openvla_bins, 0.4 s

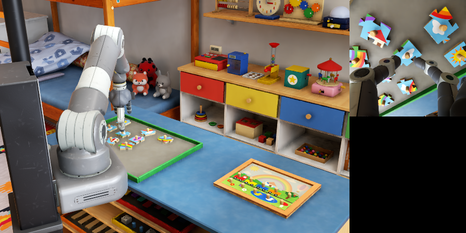R -241 35 1937, 2 92 39, -7 -39 92, 26, tips 0 -26 176, 30 124 157, 0 24 178, -30 124 157. Base. Camera 845, -2 -92 -39

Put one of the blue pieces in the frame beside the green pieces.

128 141 134 128 128 128 17 128 132 128 128 128 128 128 124 128 128 128 128 128 128 128
